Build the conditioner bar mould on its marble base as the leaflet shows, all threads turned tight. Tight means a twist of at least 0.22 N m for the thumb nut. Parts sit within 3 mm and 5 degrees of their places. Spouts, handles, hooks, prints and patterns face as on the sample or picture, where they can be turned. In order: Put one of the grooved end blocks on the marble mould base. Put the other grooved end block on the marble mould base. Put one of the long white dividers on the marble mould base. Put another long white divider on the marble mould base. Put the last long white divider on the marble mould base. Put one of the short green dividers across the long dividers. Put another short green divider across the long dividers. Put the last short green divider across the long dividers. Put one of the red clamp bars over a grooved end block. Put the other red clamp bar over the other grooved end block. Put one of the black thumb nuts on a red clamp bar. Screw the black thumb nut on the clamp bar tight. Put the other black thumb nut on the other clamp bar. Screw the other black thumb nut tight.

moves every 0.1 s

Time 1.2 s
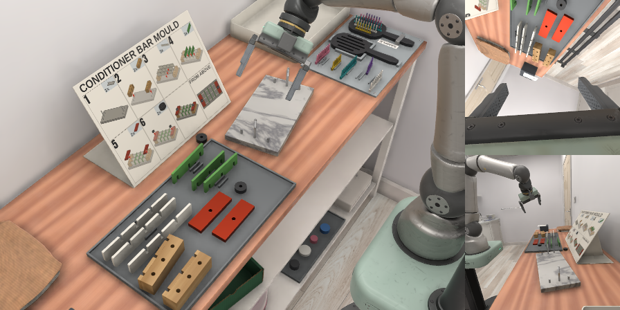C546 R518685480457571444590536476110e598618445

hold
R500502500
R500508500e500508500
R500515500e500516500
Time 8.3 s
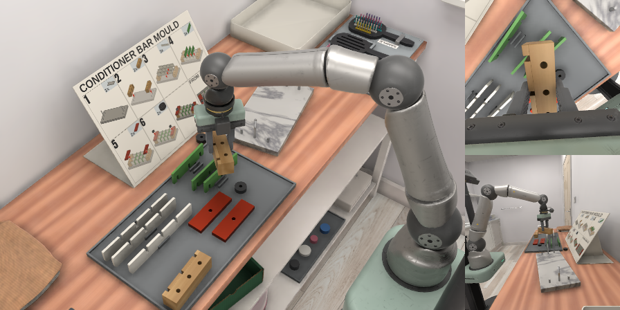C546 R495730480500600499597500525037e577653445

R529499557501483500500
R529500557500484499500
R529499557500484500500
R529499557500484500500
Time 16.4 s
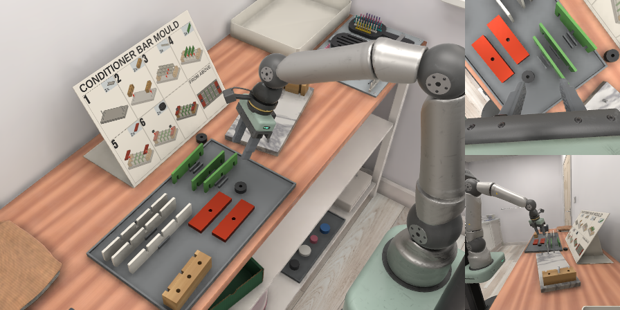C546 R505735478467593486462500592052e598647445

R477500441497486506500
R478500441497486506500
R478500442497487506500
R478500441496487505500
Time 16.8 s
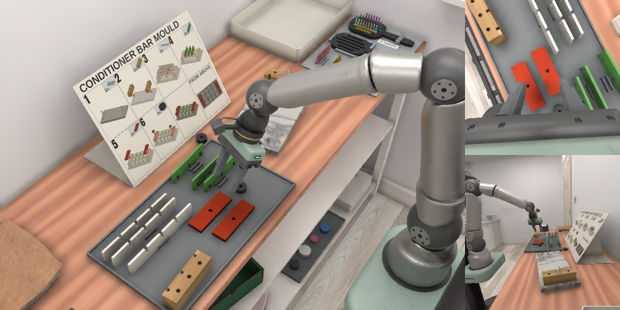C546 R495735451463589475444500583052e597647442

R478500441496486505500
R478499441496486505500
R478500441495486505500
R478504441495486505500
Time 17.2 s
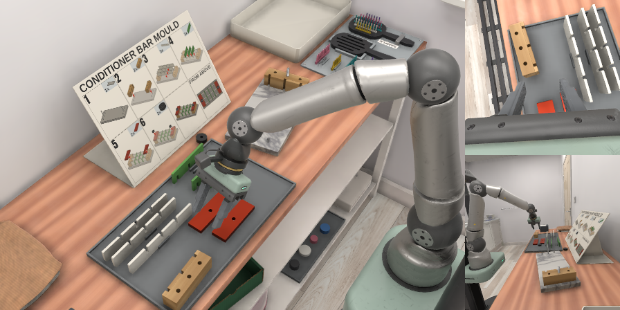C546 R485735425464584461427500568052e590648443

R479509444495487504500
R483517453495488504500
R486524465496489503500e470515519
R491524477497493502500e474514517
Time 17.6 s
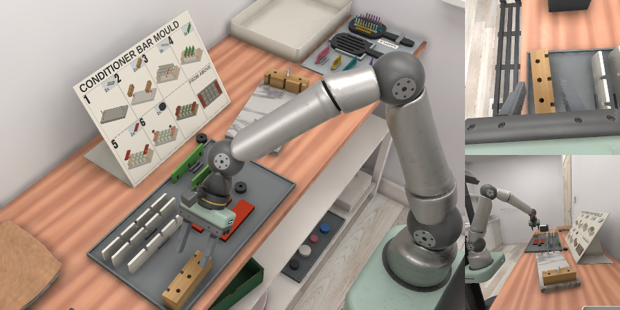C546 R478743406468580450416500554052e578653449

R494520488498496501500e482510510
R498511494
R499504499
hold
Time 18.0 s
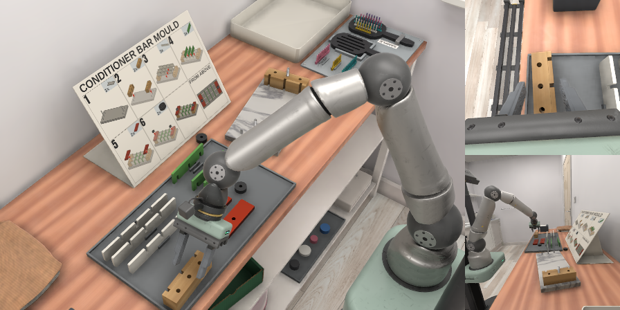C546 R477748403468579448415500552052e573656451

hold
R499506499
R497511497500500501500
R497514496
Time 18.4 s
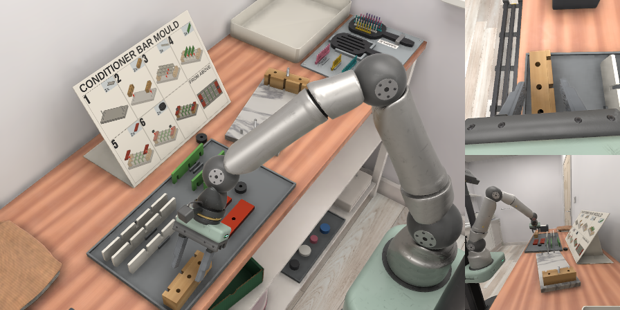C546 R476751403468579448415500553052e571657452

R498513496
R498512497
R498509497
hold
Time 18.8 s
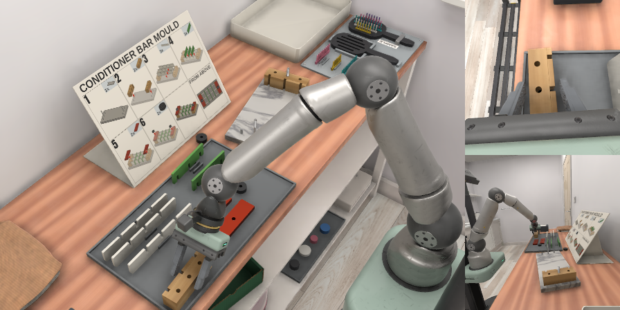C546 R476755401468579448415500552052e568659453

R500501500
R500500501500500500460
R500500500500500500460
R500500500500500500460
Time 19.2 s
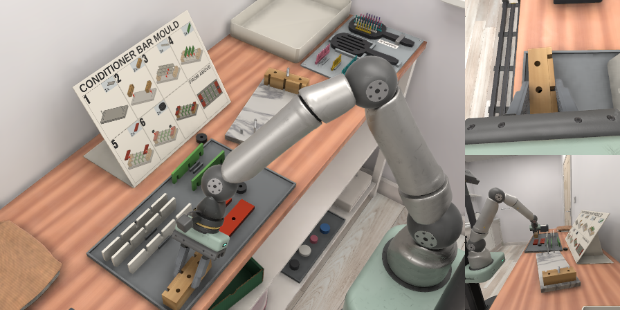C546 R476756401468579448415500552037e567660453

R500500500500500500490
R500500500500500500490
R500500500500500500490
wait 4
R500489500
R500476500500501500500
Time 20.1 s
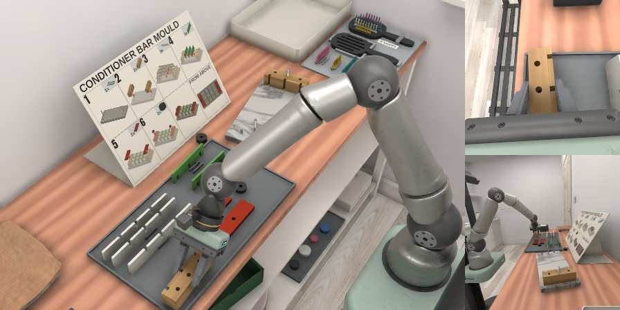C546 R476752401468579448415500553038e568659453

R500463500500502500500
R500456504500504500500
R504453517500511500500
R510458533500518500500
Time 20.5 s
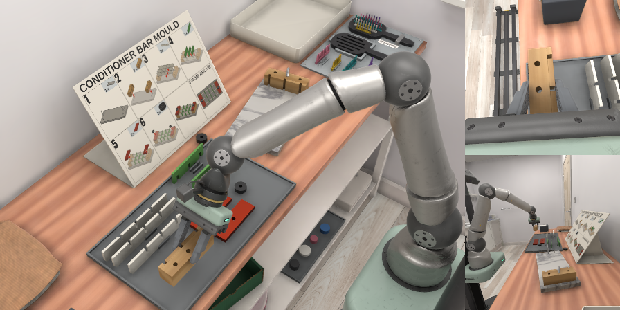C546 R476736405463579451420500560038e580652446

R516474548500521500500
R518490557500522500500
R519498562500521500500
R521499562500521500500
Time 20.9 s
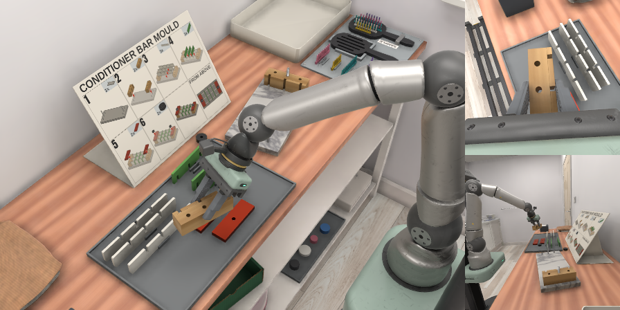C546 R485729432448579468447500585038e596646439

R521500563500521499500
R521500562500521499500
R521499563500522500500
R522499562500522500500
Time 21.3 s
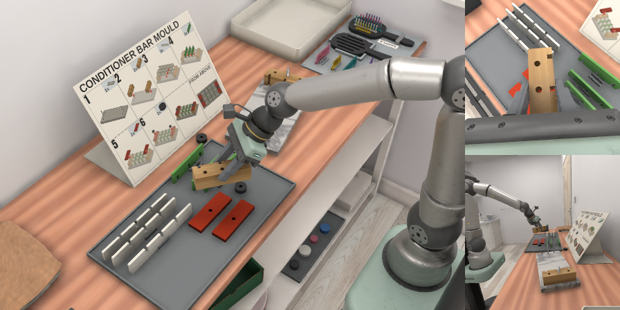C546 R493728457441579484474500597038e604645434

R522500563501521500500
R522499563501521500500
R523498563500522500500
R522499563500522500500
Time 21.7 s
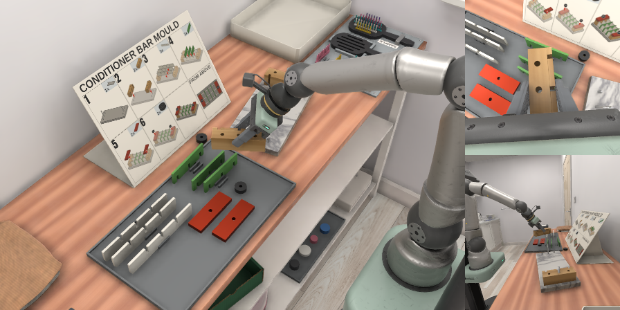C546 R504728488439579506511500599038e606645434

R522500562500521500500
R522500560500520500500
R520502552500517499500
R516505542501514500500
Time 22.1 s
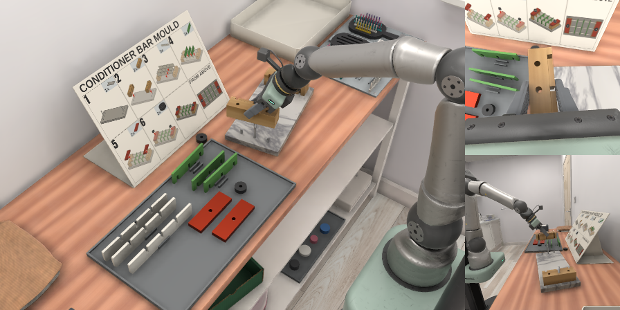C546 R513729513444579523538500592038e605645440

R510511526501508500500
R505514512
R502510504
hold
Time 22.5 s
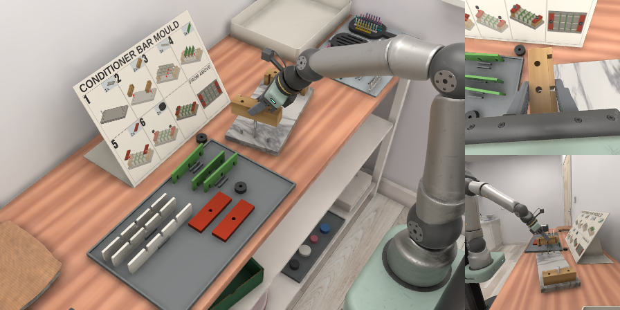C546 R515733518445579526542500591038e603646444

hold
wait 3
R499501499
R499502499
R500503499
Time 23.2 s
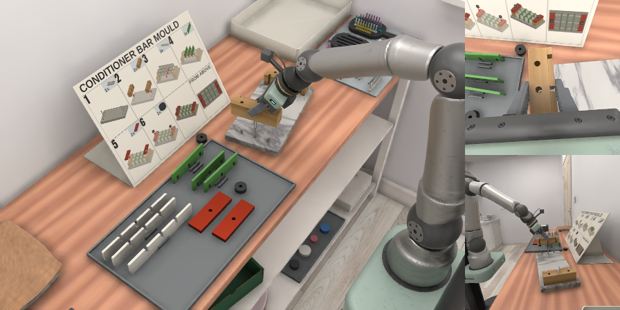C546 R515734518445579526542500591038e603646444

R500503500
R500504500
R500505500
R500506500
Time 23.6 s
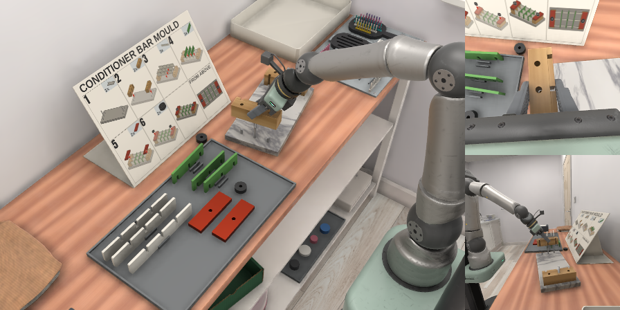C546 R515736518445579526542500591038e603646445

R500506500
R500505500
R500505500
R500506500
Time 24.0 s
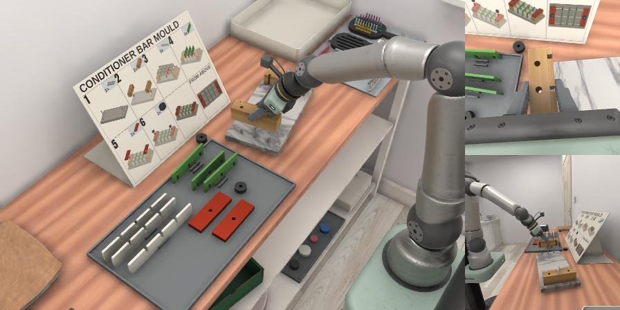C546 R515738518445579526542500591038e602646447

R501505500
R501505500
R500505500
R500505500
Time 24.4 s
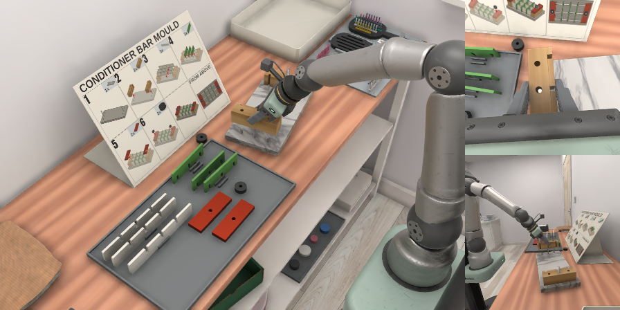C546 R515741518445579526542500591038e602647448

R500505500
R500506500
R500506500
R501505500
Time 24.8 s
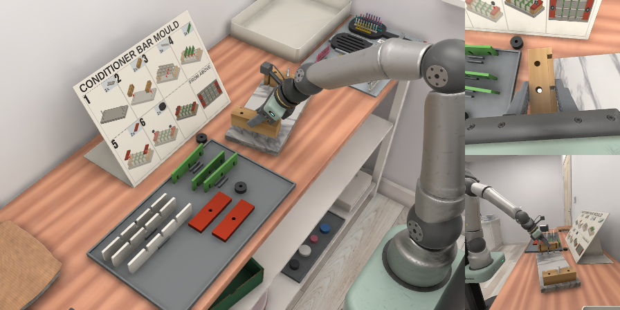C546 R515743518445579526542500591038e601647449

R500505500
R500505500
R500505500
R500505499
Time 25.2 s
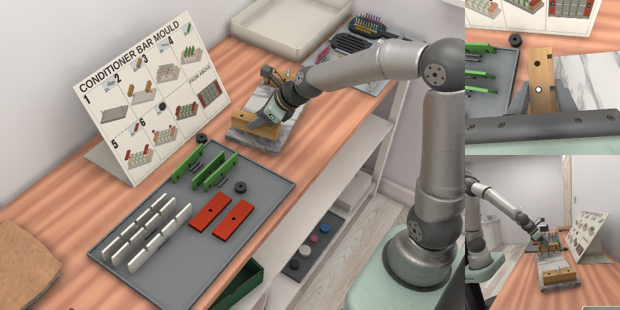C546 R515746518445579526542500591038e601648451

R500506500
R500505500
R500505500
R500505500
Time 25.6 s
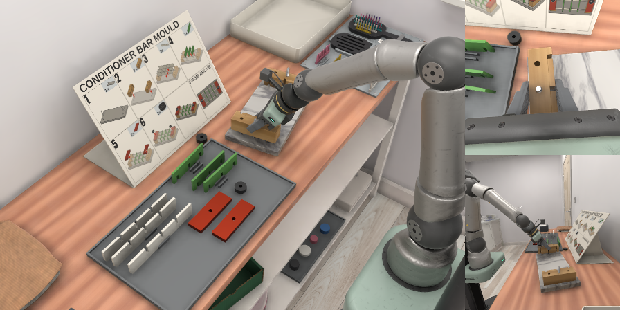C546 R515748518445579526542500591038e600648452

R500505500
R500505500
R500506500
R500506500
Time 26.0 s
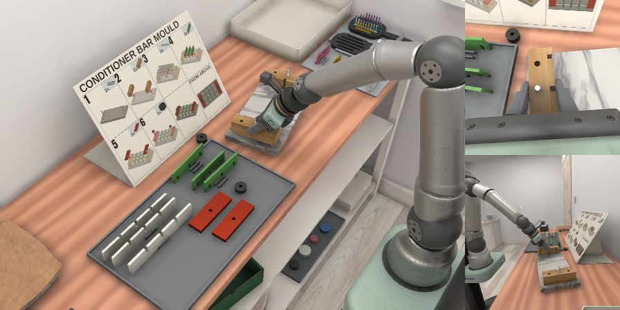C546 R515751518445579526542500591038e600649454

R500504499
R501502500
hold
R500500500
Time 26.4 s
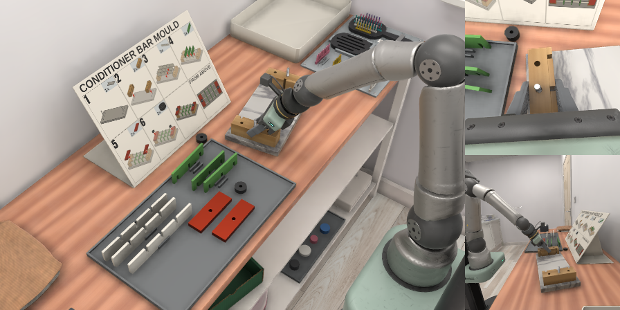C546 R515752518444579526542500591038e600649455

hold
R500500500500500500510
hold
hold
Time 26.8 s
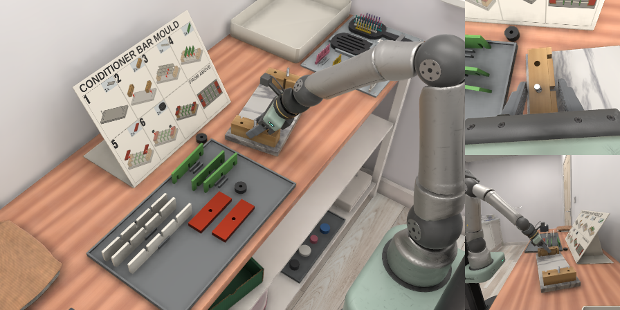C546 R515752518444579526542500591048e600649455

hold
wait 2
R500488500
R499475499500499500500
R496463493500493500500
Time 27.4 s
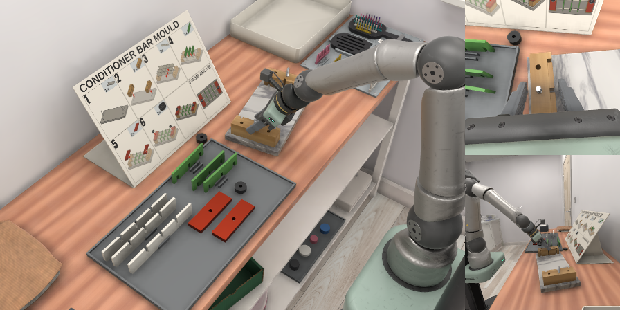C546 R515747518444579526541500591048e600648451

R490458486500487500500
R479468469500482500500
R468484453500478501500
R463495446500476501500
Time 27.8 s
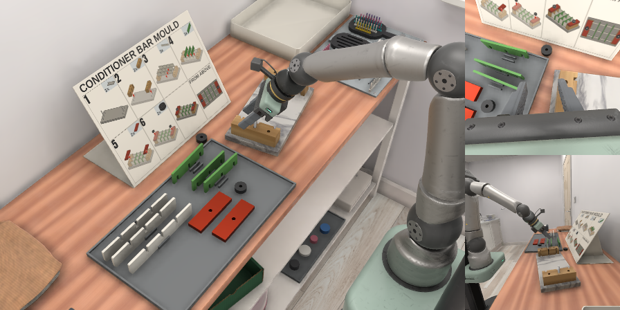C546 R506733505439579510516500599048e602646445

R463500445500477501500
R463502444500477501500
R464501444500477501472
R464501445499477500500
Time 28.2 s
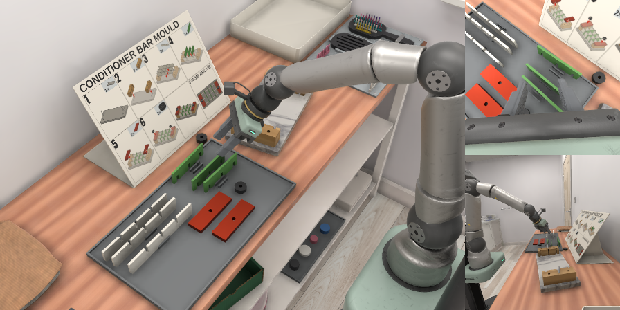C546 R490733480439578488481499598042e597647448

R464501445499476500500
R465501445500477501500
R466502445500477501500
R466505446499477501500
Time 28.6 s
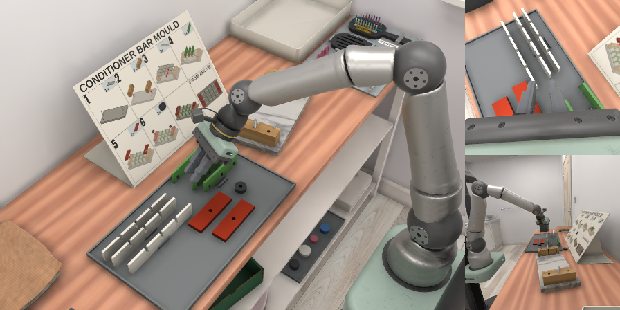C546 R475734455447578467447500585020e586652454

R467510449499477501500
R472518455499479501500
R478525464499482500500
R486526478500488500500
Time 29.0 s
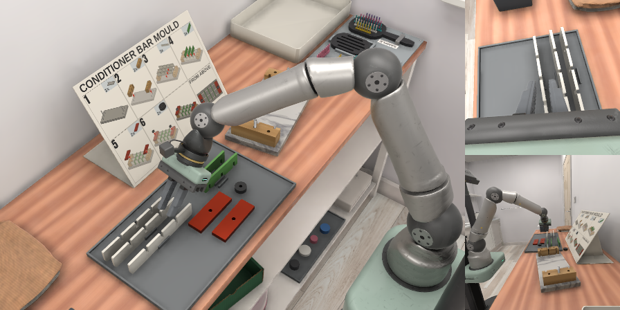C546 R462742435460577451423501564020e569661461

R492521488500494501500
R497511495
R500504498500499500500
hold
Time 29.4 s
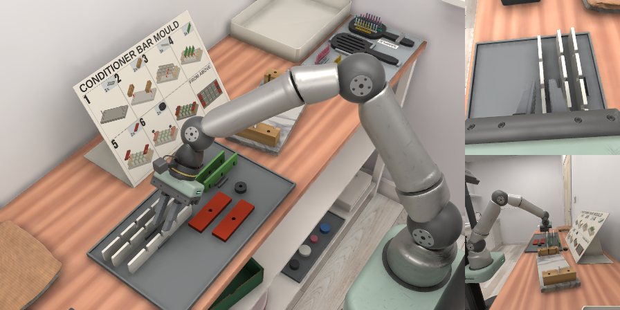C546 R460748432462577449419500559020e565665463

hold
R498505499
R497511497
R497514496
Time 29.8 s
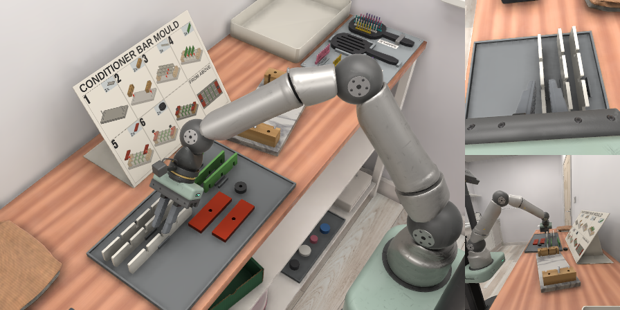C546 R459750431463577449419500559020e563666463

R497514496
R497513497
R498509498
R500505498
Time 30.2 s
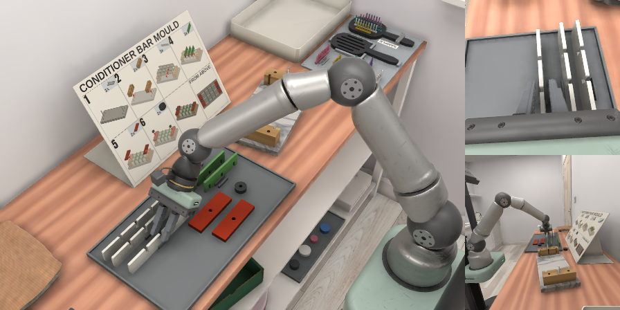C546 R458755430462577449419500559020e561668464

R500502499
hold
R500499500500500500480
hold
